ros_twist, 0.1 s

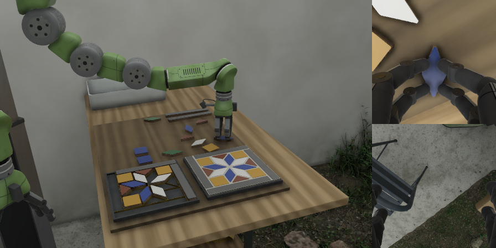R 446 -267 137, 0 0 -100, 0 100 0, 126, tips 18 -74 147, 18 74 147, -18 74 147, -18 -74 147. L 564 531 36, 0 0 -100, -27 96 0, 8, tips 19 11 145, 18 -13 146, -18 -13 146, -18 13 146. Base. Camera 1056 -575 630, -47 78 -41, 87 49 -5

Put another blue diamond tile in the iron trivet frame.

right_twist: {linear: {x: 0.000, y: 0.000, z: 0.000}, angular: {x: 0.00, y: 0.00, z: 0.00}}
right_gripper: {position: 0.126}
right_thumb: {thumb_x: 0.000, thumb_y: 0.000, thumb_z: 0.000}
right_index: {index_x: 0.000, index_y: 0.000, index_z: 0.000}
right_middle: {middle_x: 0.000, middle_y: 0.000, middle_z: 0.000}
right_ring: {ring_x: 0.000, ring_y: 0.000, ring_z: 0.000}
left_twist: {linear: {x: -0.002, y: 0.000, z: 0.055}, angular: {x: 0.00, y: 0.00, z: 0.00}}
left_gripper: {position: 0.000}
left_thumb: {thumb_x: 0.000, thumb_y: -0.010, thumb_z: -0.005}
left_index: {index_x: 0.000, index_y: 0.010, index_z: -0.010}
left_middle: {middle_x: 0.000, middle_y: 0.015, middle_z: -0.005}
left_ring: {ring_x: 0.000, ring_y: -0.010, ring_z: -0.005}
cmd_vel: {linear: {x: 0.000, y: 0.000}, angular: {z: 0.00}}
